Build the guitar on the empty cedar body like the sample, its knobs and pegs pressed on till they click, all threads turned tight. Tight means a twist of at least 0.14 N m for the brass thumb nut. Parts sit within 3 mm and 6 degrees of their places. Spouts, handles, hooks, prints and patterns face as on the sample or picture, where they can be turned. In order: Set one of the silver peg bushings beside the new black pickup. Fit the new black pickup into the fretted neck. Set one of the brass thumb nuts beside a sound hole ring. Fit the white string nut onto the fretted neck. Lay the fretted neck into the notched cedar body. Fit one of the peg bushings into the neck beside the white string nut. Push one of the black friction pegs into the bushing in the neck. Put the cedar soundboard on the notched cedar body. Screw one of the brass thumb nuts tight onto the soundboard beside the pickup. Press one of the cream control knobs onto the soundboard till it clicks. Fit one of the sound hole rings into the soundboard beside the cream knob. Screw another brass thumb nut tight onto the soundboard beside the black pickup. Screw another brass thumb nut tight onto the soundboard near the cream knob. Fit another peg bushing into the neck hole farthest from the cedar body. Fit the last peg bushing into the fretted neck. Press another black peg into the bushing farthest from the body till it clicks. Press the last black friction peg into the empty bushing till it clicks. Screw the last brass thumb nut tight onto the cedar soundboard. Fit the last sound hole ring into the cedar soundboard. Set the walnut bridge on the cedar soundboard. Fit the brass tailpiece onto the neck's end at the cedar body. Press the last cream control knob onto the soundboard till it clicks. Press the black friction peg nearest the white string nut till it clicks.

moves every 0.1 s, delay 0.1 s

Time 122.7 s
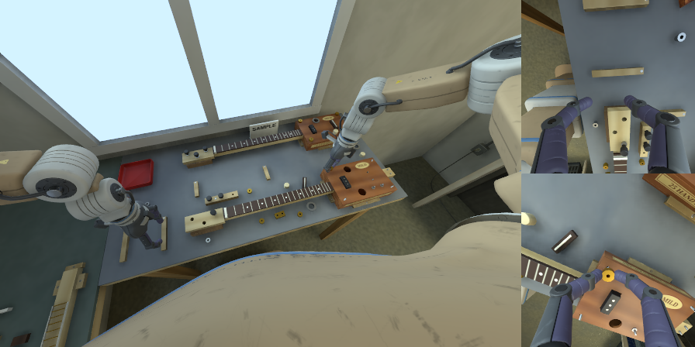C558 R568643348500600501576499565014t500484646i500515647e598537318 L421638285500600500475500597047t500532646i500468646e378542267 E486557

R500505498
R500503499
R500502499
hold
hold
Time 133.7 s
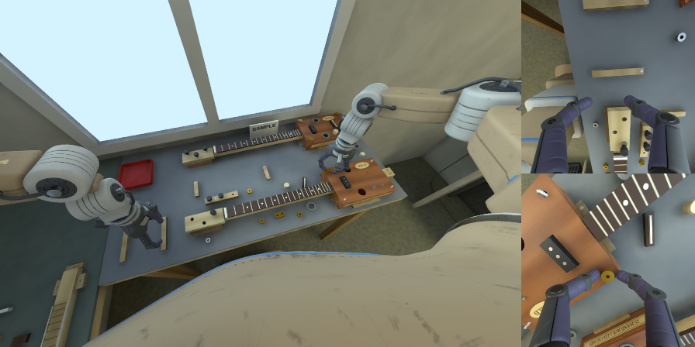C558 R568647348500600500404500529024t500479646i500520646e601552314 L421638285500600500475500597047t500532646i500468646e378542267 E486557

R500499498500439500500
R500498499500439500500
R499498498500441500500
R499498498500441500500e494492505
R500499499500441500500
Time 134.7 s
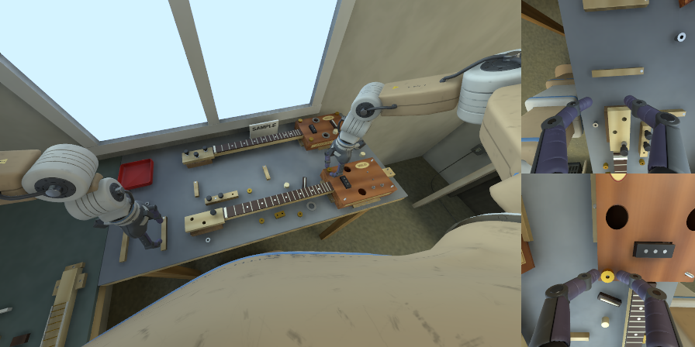C558 R568647348500600499544500410024t500479646i500520646e597542318 L421638285500600500475500597047t500532646i500468646e378542267 E486557

R500499499501440500500
R500499498501439500500e498500501
R500498499500441500500e499503500
R500498499500439500500
R500499499500440500500
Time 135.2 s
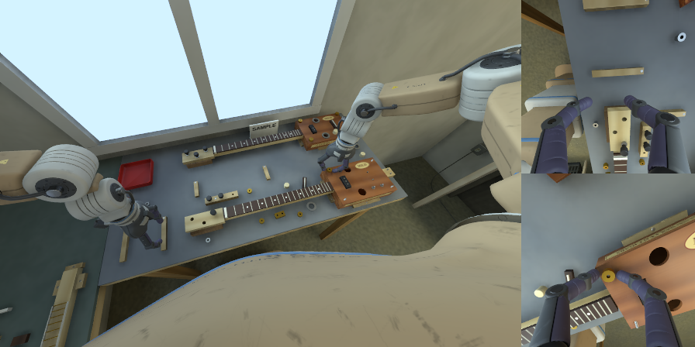C558 R568646348500600500599500488024t500479646i500520646e597541318 L421637285500600500475500597047t500532646i500468646e378541267 E486557

R500498499500442500500t500504500i500496500
R500498498500451500500
R500498498500466500500t500504500i500496500
R500499499500482500500t500504500i500496500
R500499499500493500500t500501500i500499500
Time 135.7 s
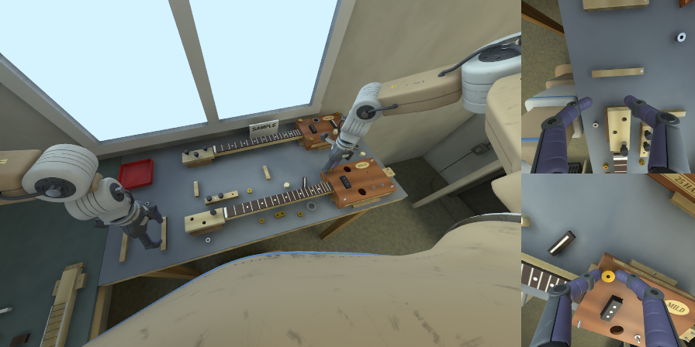C558 R568646348500600500575500567018t500483646i500517647e596538319 L421637285500600500475500597047t500532646i500468646e378541267 E486557

Rt500505498i500492497
Rt500510496i500486494
Rt500513495i500481492
Rt500512495
R500498498500502500500t500513495
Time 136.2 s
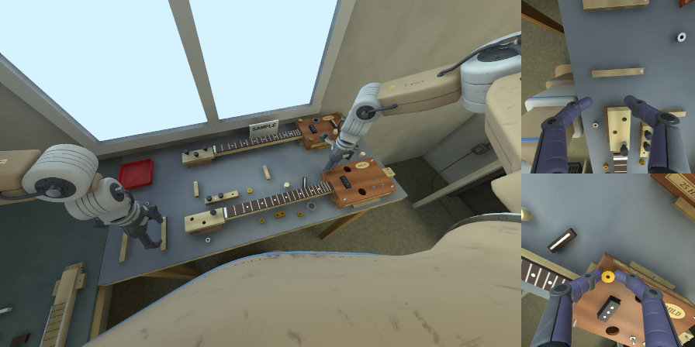C558 R568646348500600500573500569014t500484646i500515646e595538319 L421637285500600500475500597047t500532646i500468646e378541267 E486557

R500498498500513500500
R500498498500526500500
R500498499500541500500t500512495
R500498499501552500500
R500498499501557500500
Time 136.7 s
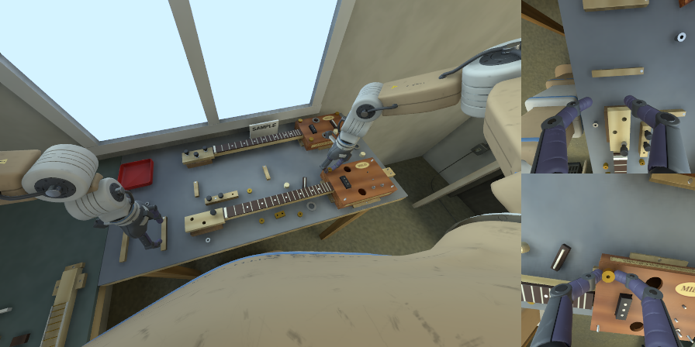C558 R568646348500600500596500529013t500485646i500515646e597539318 L421637285500600500475500597047t500532646i500468646e378541267 E486557

R500498499500559500500
R500498498500560500500
R500498498500561500500
R500498498500560500500
R500498499500561500500
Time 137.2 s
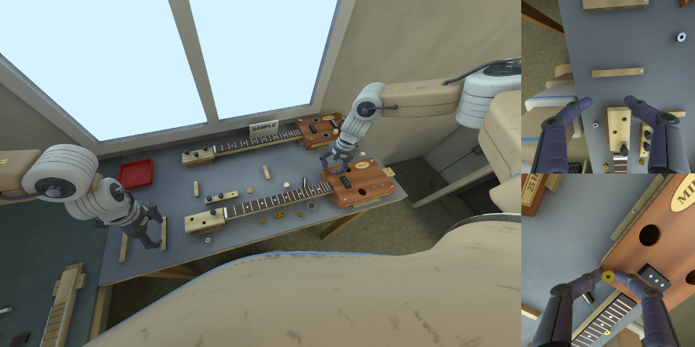C558 R568646348500600500570500428013t500485646i500515646e600545316 L421637285500600500475500597047t500532646i500468646e378541267 E486557

R499498499500559500500e498506500
R499498499500560500500
R499498499500559500500
R500498498500561500500
R500498498500560500500
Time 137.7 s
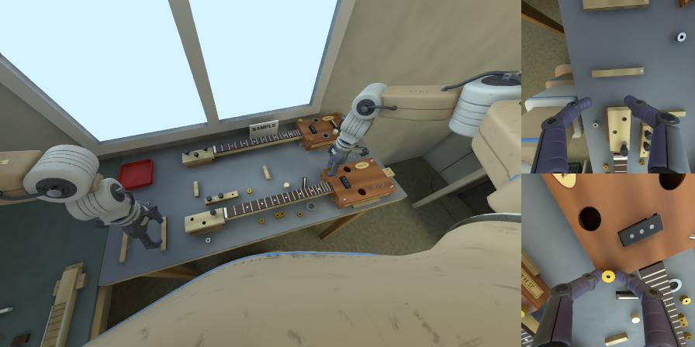C558 R568647348500600500458500409013t500485646i500515646e601550315 L421638285500600500475500597047t500532646i500468646e378542267 E486557

R499498498500561500500
R499498499500561500500
R499498499500559500500e497504501
R500498499500560500500
R499498499500559500500
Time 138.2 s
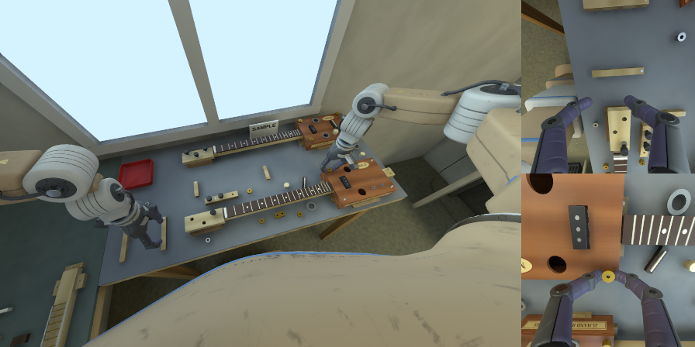C558 R568647348500600500401500486013t500485646i500515646e601553314 L421637285500600500475500597047t500532646i500468646e378542267 E486557

R499498499500560500500
R499498498500559500500
R500498498500560500500e498501501
R500498499500560500500
R500498499500559500500e498499501
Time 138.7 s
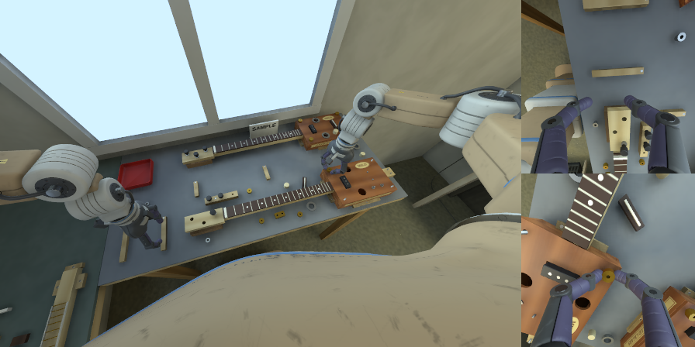C558 R568647348500600500442500582013t500485646i500515646e601556313 L421637285500600500475500597047t500532646i500468646e378541267 E486557

R499498498500557500500
R500498498500548500500
R500498498500535500500t500509496i500487495
R500498499501518500500t500503499i500495499
R499498499501502500500t500499500i500501500
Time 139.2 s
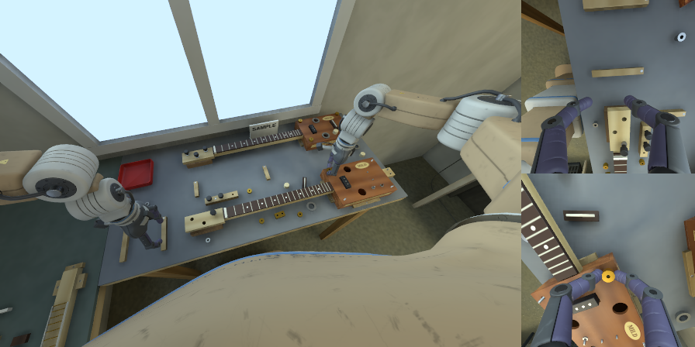C558 R568647348500600500522500597014t500485646i500515646e602557312 L421638285500600500475500597047t500532646i500468646e378542267 E486557

R500498498500488500500t500497500i500503500
R500499498500476500500t500497500i500503500e497494504
R500499499500460500500
R499498499500448500500t500498500i500502500
R499498499500442500500
